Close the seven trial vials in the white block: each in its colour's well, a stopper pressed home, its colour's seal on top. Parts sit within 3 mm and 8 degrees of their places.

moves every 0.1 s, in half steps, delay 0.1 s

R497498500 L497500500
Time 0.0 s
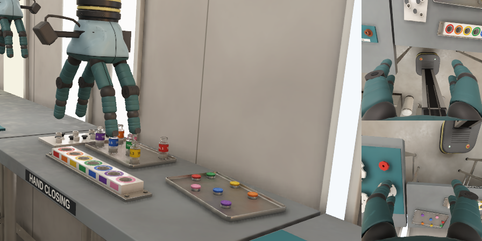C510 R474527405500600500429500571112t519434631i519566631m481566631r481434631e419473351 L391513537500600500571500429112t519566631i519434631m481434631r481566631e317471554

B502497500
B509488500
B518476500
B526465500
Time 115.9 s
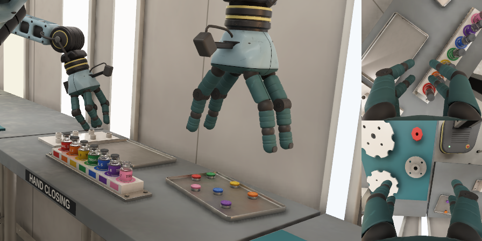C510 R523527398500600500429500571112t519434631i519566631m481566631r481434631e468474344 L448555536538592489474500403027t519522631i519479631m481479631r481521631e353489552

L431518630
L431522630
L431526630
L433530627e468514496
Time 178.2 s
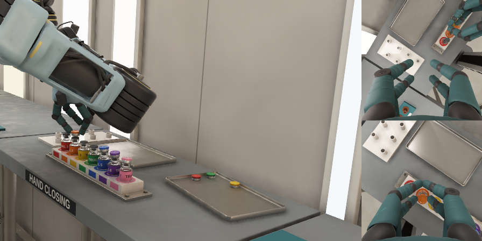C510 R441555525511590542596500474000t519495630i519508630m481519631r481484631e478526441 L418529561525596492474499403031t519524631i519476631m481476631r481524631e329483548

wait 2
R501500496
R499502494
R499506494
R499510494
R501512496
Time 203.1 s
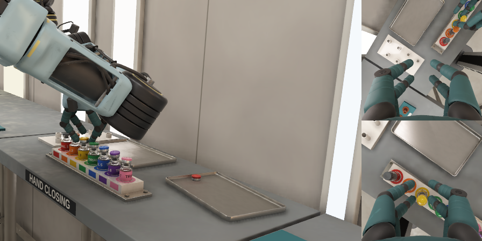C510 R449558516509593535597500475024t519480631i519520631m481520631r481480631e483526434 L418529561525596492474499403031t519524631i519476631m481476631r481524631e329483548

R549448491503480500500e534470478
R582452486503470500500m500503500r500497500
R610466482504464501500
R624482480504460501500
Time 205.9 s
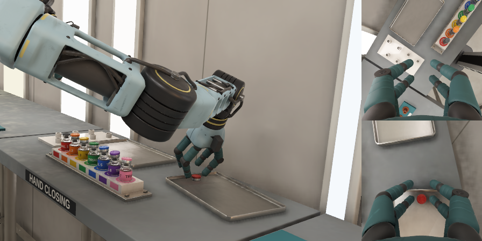C510 R515573506478590538587500550029t519477631i519523631m481523631r481477631e494522416 L418529561525597492474499403031t519524631i519476631m481476631r481524631e329483548

Rt500504500i500495500r500505500e502494504
R500502497t500504500i500495500m500495500r500505500
Rt500504500i500495500m500496500r500505500
Rt500504500i500495500m500496500r500505500
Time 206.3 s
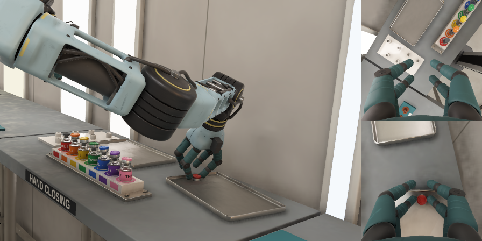C510 R514573506478590538587500550017t519483631i519516631m481518631r481482631e495522416 L418529561525596492474499403031t519524631i519476631m481476631r481524631e329483548

Rt500504500i500495500m500501500r500500499
Rt500504501i500495500r500499500
Rt500504501i500495500
Rt500505500i500495500
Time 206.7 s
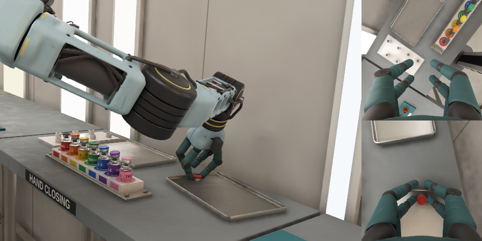C510 R515573506478590538587500550007t519488631i519511631m481518631r481482631e495521416 L418529561525597492474499403031t519524631i519476631m481476631r481524631e329483548

Rt500506500i500495500
Rt500506500i500495500
Rt500503500i500498500m500499500r500501500
Rt500502498i500495497m500495498r500506498
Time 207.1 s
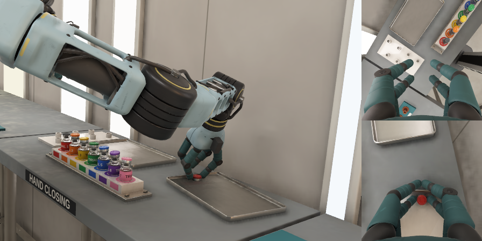C510 R515573506478590538587500550000t519493631i519506631m481518631r481483631e495521416 L418529561525596492474499403031t519524631i519476631m481476631r481524631e329483548

Rm500495499
Ri500496498
Rt500503499i500496499m500494499r500506499
Ri500496499
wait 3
R498494499
R496482499
R489456502
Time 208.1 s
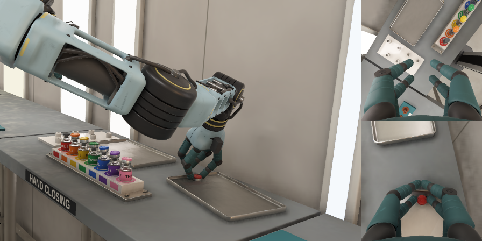C510 R515573506478590538587500550000t519493631i519506631m481518631r481483631e495521416 L418529561525597492474499403031t519524631i519476631m481476631r481524631e329483548

R476432505
R448418513
R418416524
R392426532
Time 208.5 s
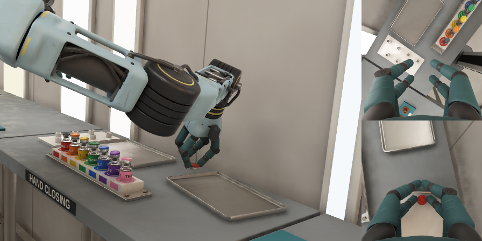C510 R510563508478590538587500550000t519493631i519506631m481518631r481483631e496519415 L418529561525597492474499403031t519524631i519476631m481476631r481524631e329483548

R378440537
R369456539
R364466539
R361474539e483502547
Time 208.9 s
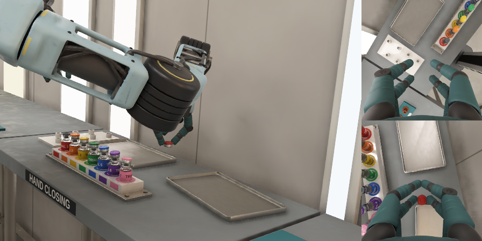C510 R491554514479590538587500550000t519493631i519506631m481518631r481483631e495519419 L418529561525597492474499403031t519524631i519476631m481476631r481524631e329483548

R361480539e479502552
R363486540i500496498e474502558
R363490540e468504563
R362496542t500502499e463506567
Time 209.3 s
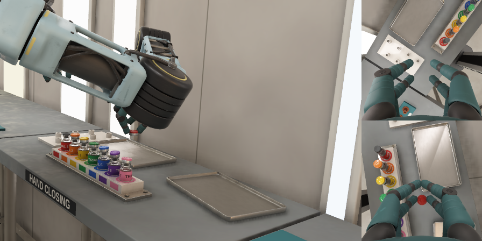C510 R469551521479590538587500550000t519493631i519506631m481518631r481483631e491519428 L418529561525597492474499403031t519524631i519476631m481476631r481524631e329483548

R360500541
R360504541
R364508539
R379512535
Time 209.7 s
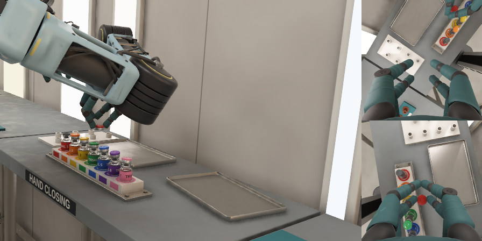C510 R447551528478590538587500550000t519493631i519506631m481518631r481483631e484520439 L418529561525597492474499403031t519524631i519476631m481476631r481524631e329483548

R400518528
R434520516i500497498
R464518505
hold
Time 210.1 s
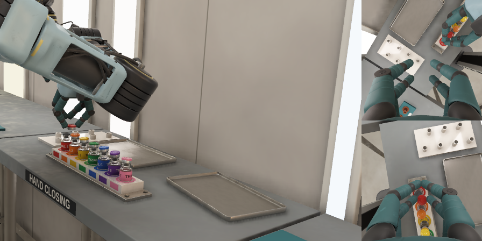C510 R432554533478590538587500550000t519493631i519506630m481518631r481483631e477522445 L418529561525596492474499403031t519524631i519476631m481476631r481524631e330483548

R497506498
hold
hold
hold
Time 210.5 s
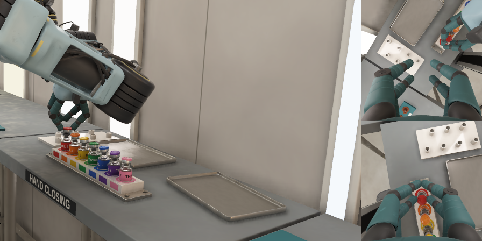C510 R431556533478590538587500550000t519493631i519506630m481518631r481483631e477522445 L418529561525596492474499403031t519524631i519476631m481476631r481524631e329483548

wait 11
R498500496
R498502496
R498506496
R498508496
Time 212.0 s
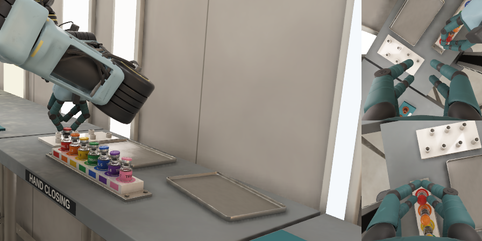C510 R431556533478590538587500550000t519493631i519506630m481518631r481483631e477523445 L418529561525596492474499403031t519524631i519476631m481476631r481524631e329483548

R500510497
R500512497
R500512497
R500512497i500497499
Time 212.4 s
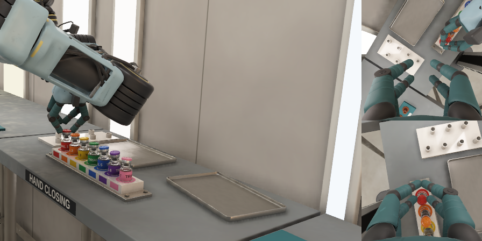C510 R431558533478590538587500550000t519493631i519506630m481518631r481483631e477523445 L418529561525596492474499403031t519524631i519476631m481476631r481524631e329483548

Rt500498500i500501500m500496499r500503499
R501508498t500491501i500509501m500500499r500500499
Rt500487501i500514501m500502500r500497500
Rt500489500i500513501m500502500
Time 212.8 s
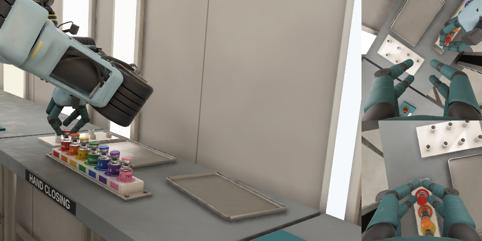C510 R431559533478590538587500550011t519485631i519512631m481519631r481482631e476524445 L418529561525596492474499403031t519524631i519476631m481476631r481524631e330483548

Rm500502500r500498500
Rm500501500
Ri500501500
hold
R500490497t500501500
R500476497
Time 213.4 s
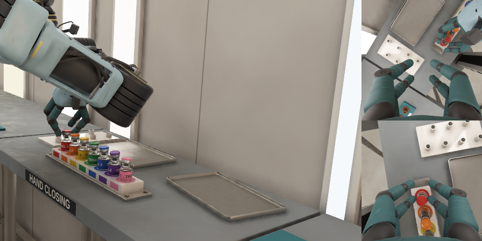C510 R431559533478590538587500550025t519479631i519520631m481520631r481480631e476524445 L418529561525596492474499403031t519524631i519476631m481476631r481524631e329483548

R500466497
R500466497
R500476497497500498500t500504500i500494499m500495500r500505500
R497490500489500494500
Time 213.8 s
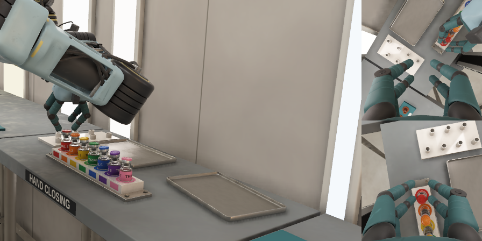C510 R431555533478590538587500550024t519480631i519520631m481520631r481480631e477522446 L418529561525596492474499403031t519524631i519476631m481476631r481524631e329483548

R497498500488500493500t500504500i500494500m500495500r500505500
R496504499t500504500i500495500m500495500r500505500
R498504499495500496500t500504500i500496500m500495500r500505500e496488509
R500504497t500504500i500495500m500495500r500505500
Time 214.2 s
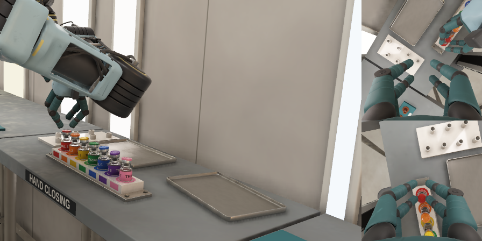C510 R430554533481592533587500550012t519486631i519514631m481514631r481486631e475520448 L418529561525596492474499403031t519524631i519476631m481476631r481524631e329483548

R501506496t500504500i500495500m500495500r500505500
R501512496t500504500i500495500m500495500r500505500
R500516497t500504500i500495500m500495500r500505500
R500520497t500504500i500495500m500495500r500500499
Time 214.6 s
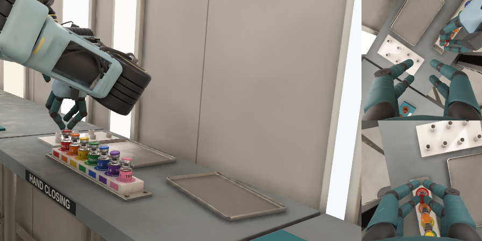C510 R430556533481593532587500550001t519491631i519508631m481508631r481491631e475520448 L418529561525597492474499403031t519524631i519476631m481476631r481524631e329483548

R500520497t500504500r500499500
Rt500502499i500496498m500497498r500505498
R500508497t500503498i500494497m500496498r500508498
R500496497i500495497m500497499
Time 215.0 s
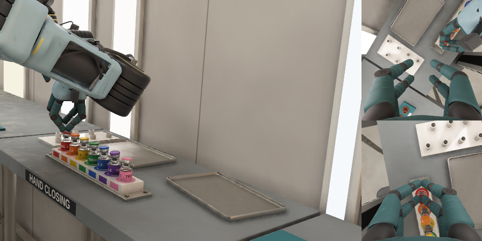C510 R430557533481593532587500550000t519493631i519506631m481505630r481491631e475520448 L418529561525596492474499403031t519524631i519476631m481476631r481524631e330483548

R508486489497500498500
R521478475491500496500
R533478462486500492500
R537488453483500490500
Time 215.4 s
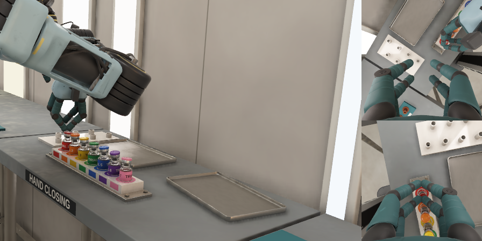C510 R432555532483594530587500550000t519493630i519506631m481506630r481493631e476519448 L418529561525596492474499403031t519524631i519476631m481476631r481524631e330483548

R534500458484500491500
R524508471488500493500
R513512482
R507516490
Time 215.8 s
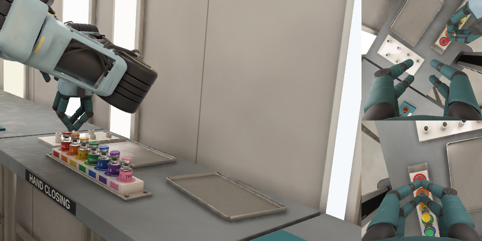C510 R437555526487597522587500550000t519493630i519506631m481506631r481493631e478518446 L418529561525596492474499403031t519524631i519476631m481476631r481524631e329483548

R502518494498500499500t500502499i500496498
R501522496r500505497
R500522497r500504498
Rt500502499m500497499
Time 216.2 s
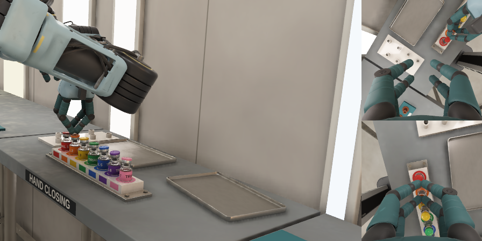C510 R438557525488597521587500550000t519493630i519506630m481506630r481493631e478519446 L418529560525596492474499403031t519524631i519476631m481476631r481524631e330483548

R501508498
R501496498
R508486489m500497499
R522478474r500503499
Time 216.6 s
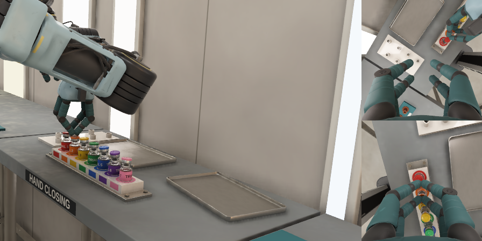C510 R438557525488597520587500550000t519493630i519505630m481506630r481493630e478519446 L418529561525596492474499403031t519524631i519476631m481476631r481524631e330483548

R532476457
R539486447t500502499e539498457
R536498452i500497498
R525506466
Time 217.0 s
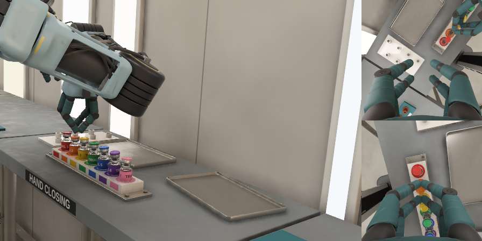C510 R442554519488597521587500550000t519492630i519505630m481506630r481493631e484519440 L418529561525596492474499403031t519524631i519476631m481476631r481524631e329483548

R513512482i500497499m500497499
R504516491
R501518496t500501500
R501522496
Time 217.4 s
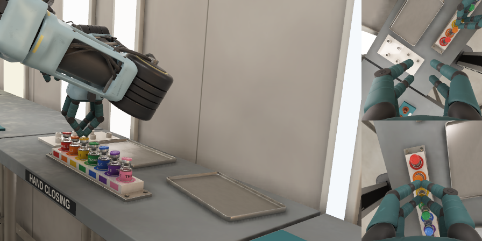C510 R445556516488597521587500550000t519493630i519506630m481506630r481493631e485519438 L418529561525596492474499403031t519524631i519476631m481476631r481524631e329483548

R501522496
Rt500502499m500498499
R501508498
R501496498
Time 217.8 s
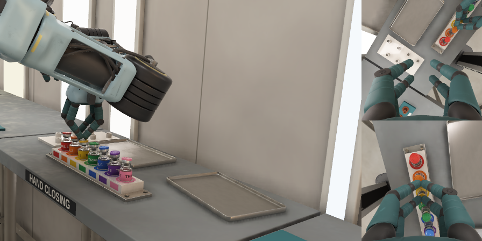C510 R445557516488597521587500550000t519492630i519506631m481506630r481493630e485520438 L418529560525596492474499403031t519524631i519476631m481476631r481524631e330483548

R510486490
R522478474
R534476458
R541486448
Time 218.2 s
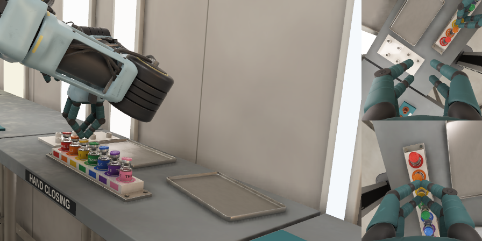C510 R447556515488597521587500550000t519492630i519506631m481506630r481493631e487519435 L418529561525597492474499403031t519524631i519476631m481476631r481524631e330483548

R537498453
R527506467
R516512482
R506516492
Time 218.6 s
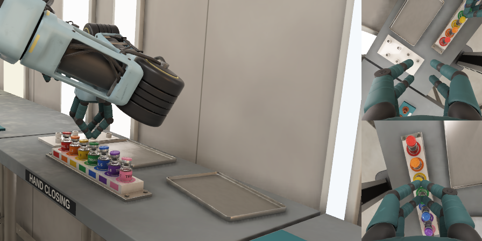C510 R452555508488597521587500550000t519492630i519506631m481507630r481493631e490520428 L418529561525596492474499403031t519524631i519476631m481476631r481524631e329483548

R501520496
R500520497
R501520496
Ri500496498
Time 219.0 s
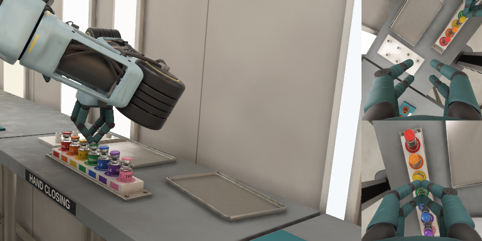C510 R453557508488597521587500550000t519492630i519506631m481506630r481493630e490521428 L418529561525596492474499403031t519524631i519476631m481476631r481524631e329483548

R501508498
R501496498
R510486490
R522478474
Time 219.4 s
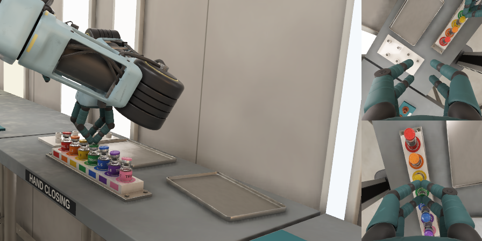C510 R453557507488597521587500550000t519492630i519505630m481507630r481493630e490521428 L418529561525596492474499403031t519524631i519476631m481476631r481524631e330483548

R533476459
R537484450
R533496455e522492454
R525506469
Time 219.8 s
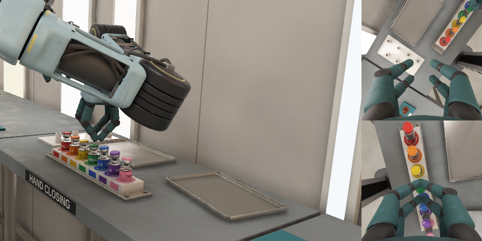C510 R457554502488597521587500550000t519492630i519505630m481507630r481493630e494520421 L418529561525596492474499403031t519524631i519476631m481476631r481524631e329483548

R515512484
R506516492
R502520494i500497499
R499522494
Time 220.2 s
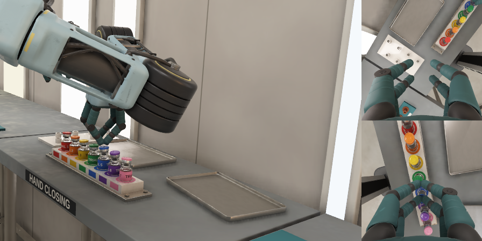C510 R460556499488597521587500550000t519492630i519505630m481506630r481493630e495520418 L418529561525596492474499403031t519524631i519476631m481476631r481524631e329483548

R499522494
R500514497
hold
hold
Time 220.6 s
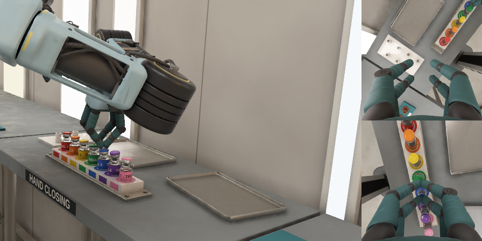C510 R460557499488597521587500550000t519492630i519506631m481507630r481494630e495520418 L418529560525596492474499403031t519524631i519476631m481476631r481524631e330483548

R501502498
R504490495
R514480481
R526474465
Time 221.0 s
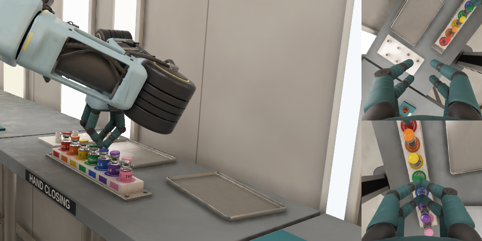C510 R460557499488597521587500550000t519492630i519506631m481507630r481493630e495520417 L418529561525596492474499403031t519524631i519476631m481476631r481524631e330483548

R535480449
R539492447
R531504458
R519510474
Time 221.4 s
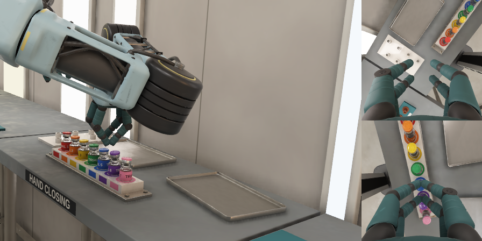C510 R466554492488597521587500550000t519492630i519506631m481507630r481493630e497519409 L418529561525596492474499403031t519524631i519476631m481476631r481524631e329483548

R510516487
R502518494
R501520496
R500522497
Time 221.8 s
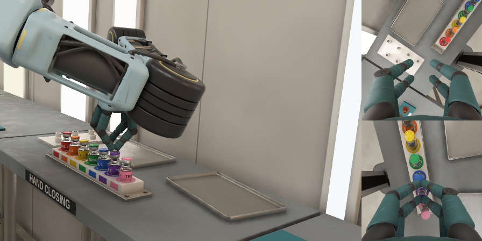C510 R467556490488597521587500550000t519492630i519506631m481506630r481493630e497519407 L418529561525596492474499403031t519524631i519476631m481476631r481524631e329483548

Ri500496498
hold
R501502498
R504490495
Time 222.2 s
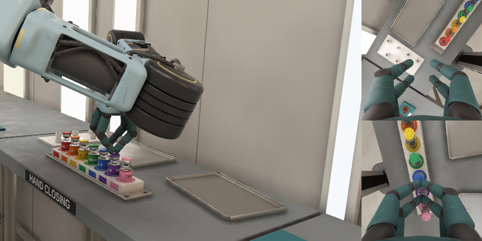C510 R467558490488597521587500550000t519492630i519505630m481506630r481494630e497519407 L418529561525596492474499403031t519524631i519476631m481476631r481524631e330483548

R513482482r500502499
R527476467
R536480455
R540492450
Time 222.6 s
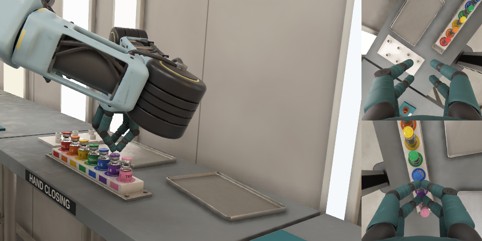C510 R470555487488597521587500550000t519492630i519505630m481507630r481493630e498518402 L418529561525597492474499403031t519524631i519476631m481476631r481524631e329483548

R531502461r500503499
R519510474
R510514487
R504518495
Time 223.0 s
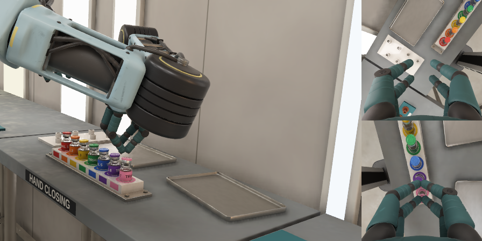C510 R475555481488597521587500550000t519492630i519505630m481506630r481493630e498517396 L418529560525597492474499403031t519524631i519476631m481476631r481524631e329483548

R500520497
R500520497
R500516497r500503499
R500514497i500497499
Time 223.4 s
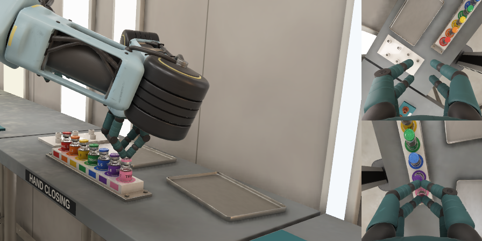C510 R475557481488597521587500550000t519492630i519505630m481506630r481493630e498517396 L418529560525596492474499403031t519524631i519476631m481476631r481524631e329483548

hold
hold
R500494497
R501474496
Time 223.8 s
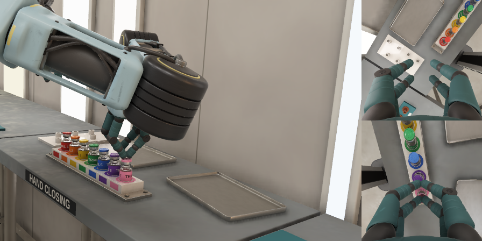C510 R475557481488597521587500550000t519492630i519506630m481507630r481493630e498517396 L418529561525596492474499403031t519524631i519476631m481476631r481524631e330483548

R507442490498500499500t500496501i500504500m500504501r500496501e509472504
R515414484497500498500t500485501i500516501m500517501r500484501
R523402472494500495500t500478501i500524501m500524501r500476501
R531404465491500496500t500481500i500522500m500521500r500479500
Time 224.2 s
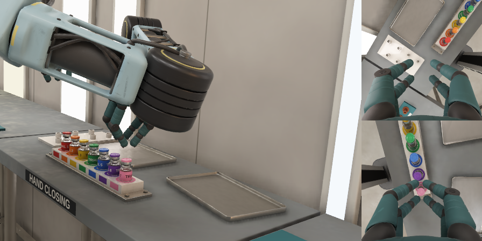C510 R477547479489598519587500550021t519480631i519517631m481519631r481481631e500513396 L418529561525597492474499403031t519524631i519476631m481476631r481524631e329483548

R532422467491500496500m500513500r500487500
R527442473
R516464482t500499500i500502500m500502500
hold
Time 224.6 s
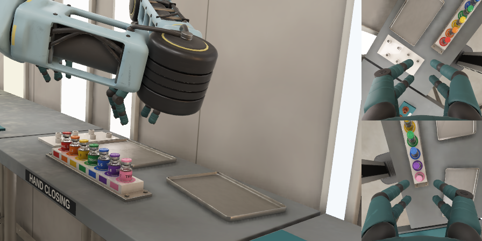C510 R482536475491598516587500550046t519469631i519531631m481531631r481469631e501508395 L418529561525597492474499403031t519524631i519476631m481476631r481524631e329483548

R502492494m500499500r500501500
hold
hold
L472498484t500506500i500494500m500494500r500506500
L441498469t500507500i500493500m500493500r500507500
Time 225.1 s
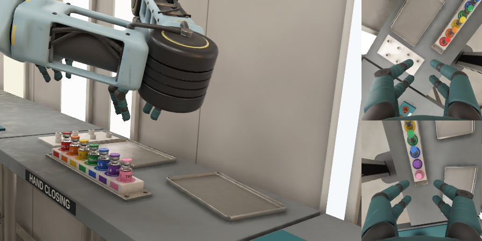C510 R482535474491598515587500550046t519469631i519531631m481531631r481470631e501508395 L418529561525597492474499403031t519524631i519476631m481476631r481524631e329483548

L406498452
L384498441
L382500440
L393500443
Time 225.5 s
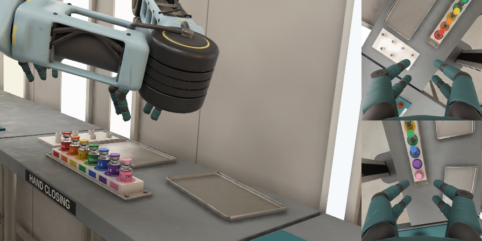C510 R482535474491598515587500550046t519469631i519531631m481531631r481470631e501508395 L404529554526596493474500403044t519530631i519470631m481470631r481530631e313488541

L418500456
L442500467
L465500479
hold
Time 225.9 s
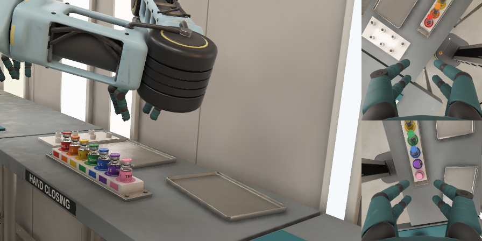C510 R482535474491598515587500550046t519469631i519531631m481531631r481470631e501508395 L391529547526596493474500403045t519531631i519470631m481470631r481530631e304493534

hold
hold
hold
L500492497t500495500i500505500m500505500r500495500
L504486495
